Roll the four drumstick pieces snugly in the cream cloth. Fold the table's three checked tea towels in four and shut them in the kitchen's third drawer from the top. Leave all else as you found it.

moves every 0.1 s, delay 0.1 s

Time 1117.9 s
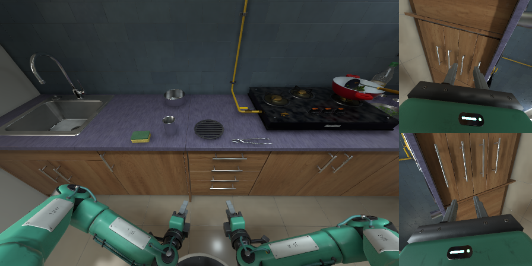C543 R530669311491541591503591459040e625628272 L483669312522541589506409540040e388624298 E500542

R499520499e500521500 L500520499e500521500
R499519499e500520501 L500519499e500520500
R500520500e500520501 L500520499e500520500
R500520500e500520500 L500520499e500520500
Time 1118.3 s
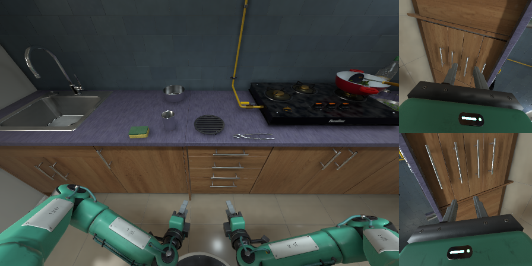C543 R530669311491541591503591459040e625628272 L483669312522541589506409540040e388624298 E500542

R500520499e500520500 L500520499e500520500
R500519499e500520500 L500519500e500519500
R500519499e500520500 L500519500e500520500
R500519499e500520501 L500519499e500520501
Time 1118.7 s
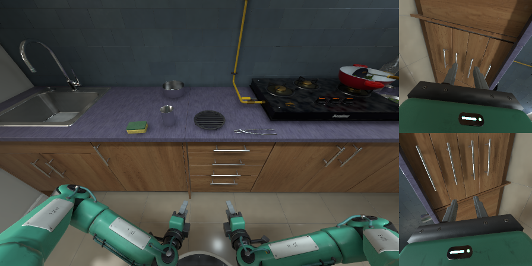C543 R530670311491541591503591459040e625628272 L483670312522541589506409540040e388625298 E500542

R500518499e500520501 L499519499e500520501
R500520500e500521500 L499520499e499520500
R500520500e500521500 L500520500e499521500
R500520499e500521501 L500520500e500521500
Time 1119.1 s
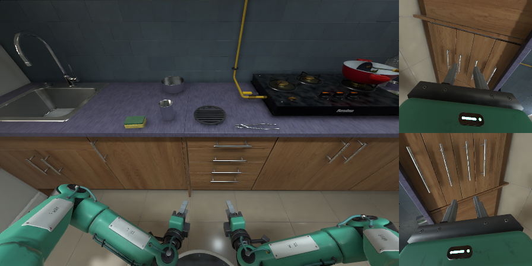C543 R530670311491541591503591459040e625628272 L483670312522541589506409540040e388624298 E500542

R500520499e500521501 L500521499e500521500
R500521500e500521500 L500521499e500521500
R499521500e500521500 L500520499e500521500
R500520499e500521500 L500519499e500520501
